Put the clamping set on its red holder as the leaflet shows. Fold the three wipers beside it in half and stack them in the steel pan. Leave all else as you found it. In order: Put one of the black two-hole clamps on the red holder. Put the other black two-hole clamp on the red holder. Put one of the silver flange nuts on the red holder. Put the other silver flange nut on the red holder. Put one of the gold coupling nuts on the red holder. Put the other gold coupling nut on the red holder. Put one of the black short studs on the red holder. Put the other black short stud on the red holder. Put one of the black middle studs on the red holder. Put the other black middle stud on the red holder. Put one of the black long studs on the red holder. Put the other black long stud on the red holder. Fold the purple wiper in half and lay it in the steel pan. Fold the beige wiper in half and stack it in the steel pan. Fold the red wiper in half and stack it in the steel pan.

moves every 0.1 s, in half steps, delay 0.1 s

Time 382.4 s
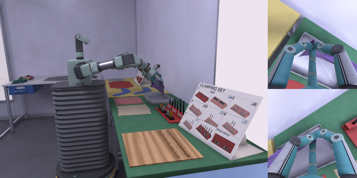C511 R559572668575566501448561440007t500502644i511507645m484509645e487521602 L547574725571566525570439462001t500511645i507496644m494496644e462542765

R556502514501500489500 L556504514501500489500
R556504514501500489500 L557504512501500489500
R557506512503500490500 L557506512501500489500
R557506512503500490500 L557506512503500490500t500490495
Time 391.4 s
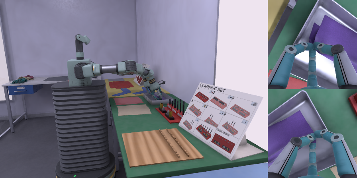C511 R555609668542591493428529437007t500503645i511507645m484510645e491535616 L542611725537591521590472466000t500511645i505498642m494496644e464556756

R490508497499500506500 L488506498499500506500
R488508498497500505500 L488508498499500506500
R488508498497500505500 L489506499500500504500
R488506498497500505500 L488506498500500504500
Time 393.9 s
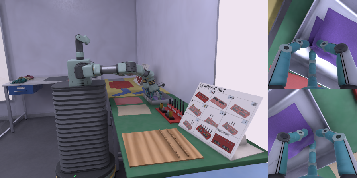C511 R551614668534594492426521436022t500480647i515508646m483510647e491536618 L538615724529593520592479466022t500520647i515492646m482490646e465558755

Ri509506502 Li506495502
Li506495502
Ri509507503 Li507495502
R501494494i510507503 L498494504
R501490494500502500500 L501490503i507495502
R503484495i510507503 L501484503499500502500
R505480496501502503500 L504478502
R504476497 L504474502498500504500
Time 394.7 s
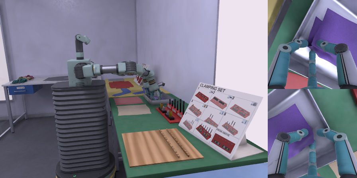C511 R551612668534594491426521436025t500480647i519511647m483510647e491536618 L539614724529594520592479466024t500520647i518489647m482490646e465557755

R504474500500500504500 L504470502498500504500
R505472503500498504500i503502501 L504470500497500505500i501500500
R504472505i498498499 L504470497i496503499
R504472505503500504500i494495498 L506472497498500504500
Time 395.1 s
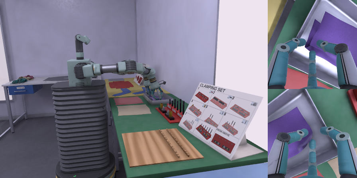C511 R552609668532594491425519436030t500480647i525515649m483510647e491534619 L540610724527594519592481467028t500520647i522486648m482490646e466554754

R507472504501500503500i493495498 L508472497i496503499
R509472505501500503500 L510474498499500502500
R509474505501500503500 L510474498499500502500
R508474506501500503500 L510474498498500504500
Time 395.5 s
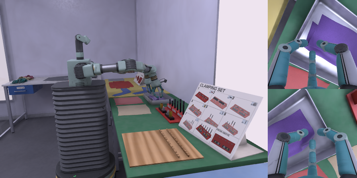C511 R554605668530595492425518436025t500480647i519511647m483510647e490532621 L541606724525595518593482467025t500520647i518489647m482490646e467552751

R509476505501500503500 L510474498
R507476504501500503500 L507476499
R505480503 L506478501499502502500
R504484502 L504482500
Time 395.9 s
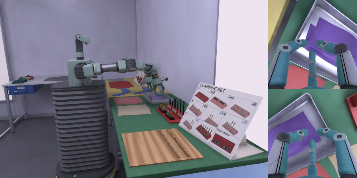C511 R556601670528596492425517436024t500480647i518510647m483510647e490531624 L544602723523596517593483467024t500520647i518490647m482490646e468549748

R504488502 L503486499
hold
R498494499500500500500 L498494499
hold
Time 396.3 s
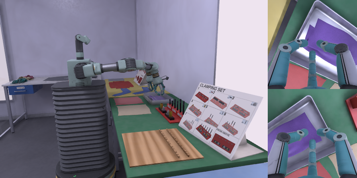C511 R557599670528596493425517436024t500480647i518510647m483510647e490530626 L545600723523596517593484466024t500520647i518490647m482490646e469548747

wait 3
L501498498499500497500t500496500i496502499m502501500
L505500498500500496500t500495500i495503499m504502500
L513502498500500491500t500495500i495503500
L517502498502500488500t500495500i496502500m504502500
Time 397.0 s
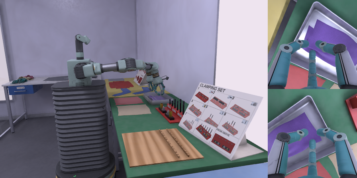C511 R557599670528596493425517436024t500480647i518510647m483510647e490530626 L545600723524596517592483466020t500517647i515491647m484491646e469548747

L522504496501500485500t500495500i496502500m504502500
L525504495501500485500t500495500i495503500m504502500
L527506496501500485500t500495500m504502500
L527506496502500483500t500495500i495503500m504503500
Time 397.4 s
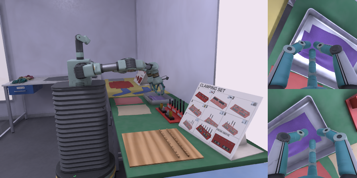C511 R557599670528596493425517436024t500480647i518510647m483510647e490530626 L550601723531593518591476466009t500511647i511494647m488493646e469549746

L525508495502500483500t500495500i495503500m504503500
L525506495502500483500t500496500i495503500m504503500
L525506495502500483500m504503500
L527506496502500483500t500497499i496502498m502501499
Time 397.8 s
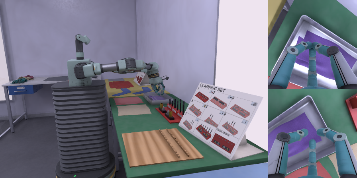C511 R557599670528596493425517436024t500480647i518510647m483510647e490530626 L556603722541589519588467466000t500507648i507496648m492495647e469551744

L524510497502502483500t500493497i492505496m506503497
L524512497501502485500t500494497i493504496m505503497
L520518497502500488500t500494497i493505496m506503497
L515522497501500489500m505503497
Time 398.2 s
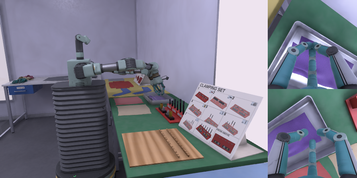C511 R557599670528596493425517436024t500480647i518510647m483510647e490530626 L561605722548586519585460465000t500506648i506496648m493496647e469553743

L511524497502500492500
L505526498502500492500
L503524499
L500524500500500496500t500495497i493504496
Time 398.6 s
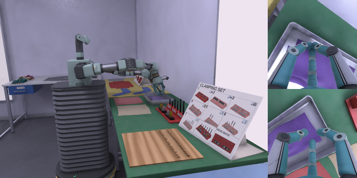C511 R557599670528596493425517436024t500480647i518510647m483510647e490530626 L564609721552583520583456464000t500506648i506496648m493496647e469556740

L500516500
L498510499499500497500
L498504499i494504496
Lt500495497
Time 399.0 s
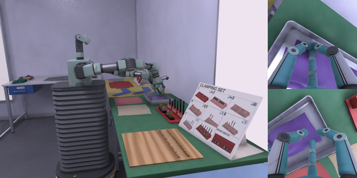C511 R557599670528596493425517436024t500480647i518510647m483510647e490530626 L565613721554582521582455464000t500506647i506496648m493496647e469558739

hold
Lt500496497m505503497
Li494503496
hold
Li494503497
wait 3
L493496501t500496498
hold
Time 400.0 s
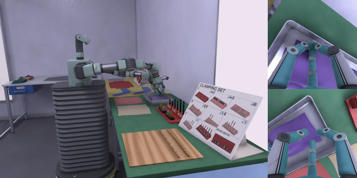C511 R557599670528596493425517436024t500480647i518510647m483510647e490530626 L565613721554582520582455465000t500507647i506496648m493496647e469559739

hold
hold
Li494502497
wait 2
L496498500
L496500500
hold
L496500500
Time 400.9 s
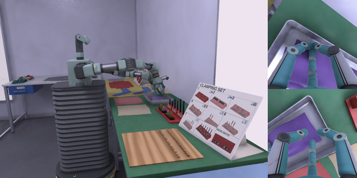C511 R557599670528596493425517436024t500480647i518510647m483510647e490530626 L564613721554582520582455465000t500507647i506496648m493496647e468559740

L496500500i495502497
L496500500
L496500500
L496500500
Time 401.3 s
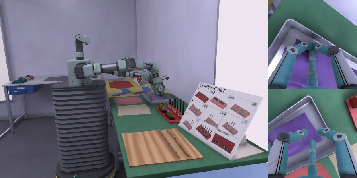C511 R557599670528596493425517436024t500480647i518510647m483510647e490530626 L565614721554582520582455465000t500507647i506496647m493496647e468559739

L496500500
L496500500
L496500500
L496500500
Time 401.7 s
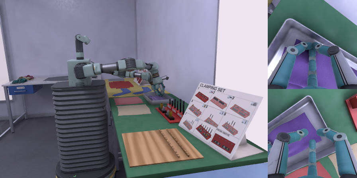C511 R557599670528596493425517436024t500480647i518510647m483510647e490530626 L565615721554582520582455465000t500507647i506495647m493496647e468559739

L496500500
L496500500
L496500500
L496500500
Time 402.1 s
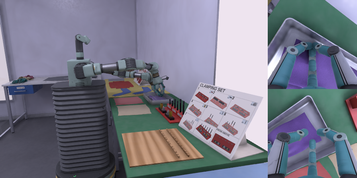C511 R557599670528596493425517436024t500480647i518510647m483510647e490530626 L565615721554582520582455465000t500507647i506495647m493496647e468560739

L496500500
L496500500
L496500500
L496500500
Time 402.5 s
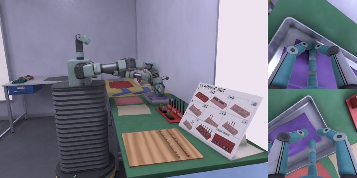C511 R557599670528596493425517436024t500480647i518510647m483510647e490530626 L565616721554582520582455465000t500507647i506495647m493496647e468560739

L494500499t500497498
L494500499
L496502500t500496498i494503497
L496502500t500492497i490505495m508504496
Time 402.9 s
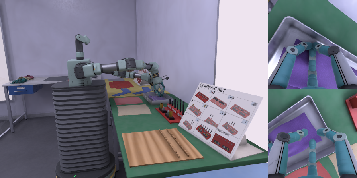C511 R557599670528596493425517436024t500480647i518510647m483510647e490530626 L565616721554581520582454464000t500507647i506496647m493496646e468560739

L496496500t500489495i487507492m512506494
Lt500489495i487507492
Lt500489495i487508492
Lm511506493
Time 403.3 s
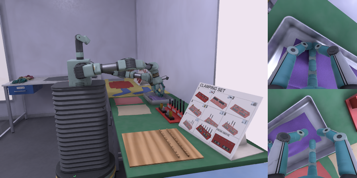C511 R557599670528596493425517436024t500480647i518510647m483510647e490530626 L565616721554581520582455464000t500506647i506496647m494497646e468560738

hold
Lt500489495i486509492
hold
L495498502
Lt500489494
L490498502
L487498502
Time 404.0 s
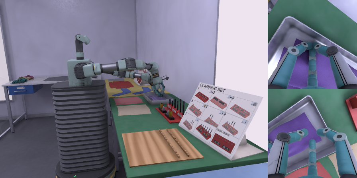C511 R557599670528596493425517436024t500480647i518510647m483510647e490530626 L564616721554581520582454465000t500506648i506496648m494496647e468560739

L486498502
L486498502
L485498503
L485498503
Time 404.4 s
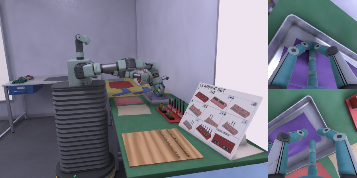C511 R557599670528596493425517436024t500480647i518510647m483510647e490530626 L563616721554581520582454465000t500506647i506496648m494496647e468561741

L486498502
L486498502
L486498502
L486498502
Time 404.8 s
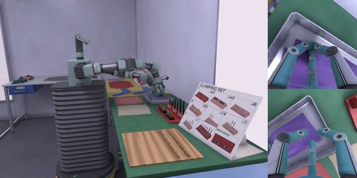C511 R557599670528596493425517436024t500480647i518510647m483510647e490530626 L561616722554581520582454464000t500506647i506496648m494496647e467561744

L486498502
L486498502
L486498502
L487498502
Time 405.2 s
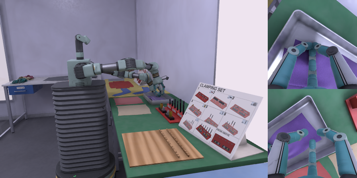C511 R557599670528596493425517436024t500480647i518510647m483510647e490530626 L559616722554581520582454465000t500506647i506496648m494496647e466562746

L490498502
L491498500
hold
hold
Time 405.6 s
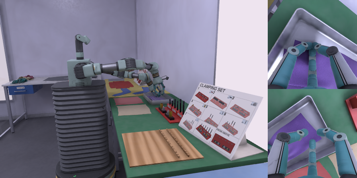C511 R557599670528596493425517436024t500480647i518510647m483510647e490530626 L558616722554581520582454464000t500506647i506496648m494497646e466562748

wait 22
L496498500
L494496499
L491498500
L489498499
L488498498
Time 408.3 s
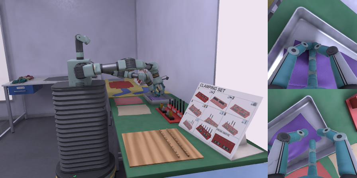C511 R557599670528596493425517436024t500480647i518510647m483510647e490530626 L557616722554582520582454465000t500506647i506496648m494496646e466562748

L487496495
L487496495
L487498495
L488498496
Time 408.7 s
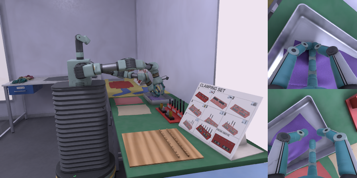C511 R557599670528596493425517436024t500480647i518510647m483510647e490530626 L555616721554582520582454465000t500506647i505496648m494496647e465562750

L487498495
L487498495
L487498495
L487496495
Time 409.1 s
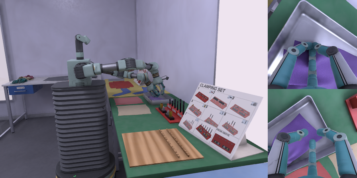C511 R557599670528596493425517436024t500480647i518510647m483510647e490530626 L554616720554581520582454465000t500506647i506496648m494496646e465563751

L488496498
L488498498
L490498497
L490498497t500489494
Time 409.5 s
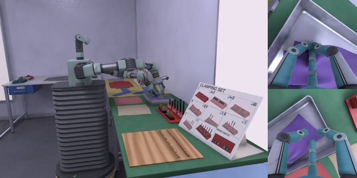C511 R557599670528596493425517436024t500480647i518510647m483510647e490530626 L552616720554581520582454465000t500506647i505496648m494496646e464563752

hold
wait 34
L498496499
L501496498
L506496497
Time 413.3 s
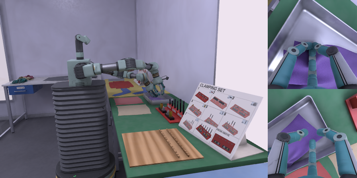C511 R557599670528596493425517436024t500480647i518510647m483510647e490530626 L551616720554582520582455465000t500506647i505496648m494496646e464563752

L509498496
L512498495
L514498496
L514496494
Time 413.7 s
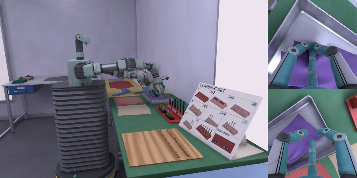C511 R557599670528596493425517436024t500480647i518510647m483510647e490530626 L553616719554582520582455465000t500506647i506496648m494496646e465563750

L514496496
L514498496
L514498496
L514498496
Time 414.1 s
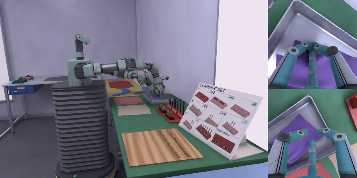C511 R557599670528596493425517436024t500480647i518510647m483510647e490530626 L556616718554582520582455465000t500506647i505496648m494496646e466562747

L514496496
L514498496
L514498496
L513498498
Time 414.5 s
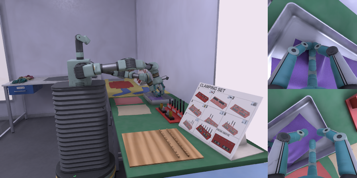C511 R557599670528596493425517436024t500480647i518510647m483510647e490530626 L559616718554582520582455464000t500506647i505496648m494496646e467562743

L513496498
L514498496
L513498498
L511498497
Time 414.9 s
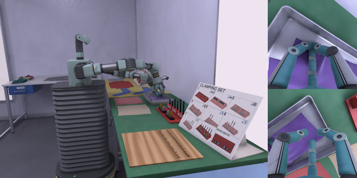C511 R557599670528596493425517436024t500480647i518510647m483510647e490530626 L562616717554582520582455465000t500506647i506496648m494496646e468561740

L508496497
L505498498
L504498500
hold
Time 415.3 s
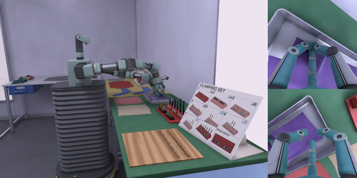C511 R557599670528596493425517436024t500480647i518510647m483510647e490530626 L564616717554582520582455465000t500506647i505496648m494496646e469561736

hold
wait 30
L493496501
L492498503
L488498505
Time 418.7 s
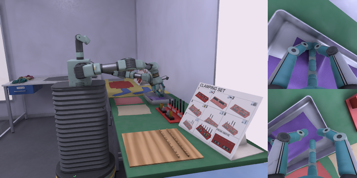C511 R557599670528596493425517436024t500480647i518510647m483510647e490530626 L565616717554582520582455464000t500506647i505496648m494496646e469560735

L486498506
L484496505
L484498505
L484498505
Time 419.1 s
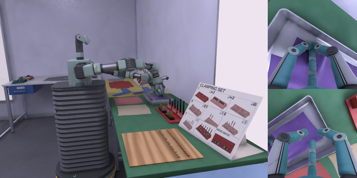C511 R557599670528596493425517436024t500480647i518510647m483510647e490530626 L563616717554581520582454464000t500506647i505496648m494496646e468561738

L484498505
L484498505
L484498505
L483498502
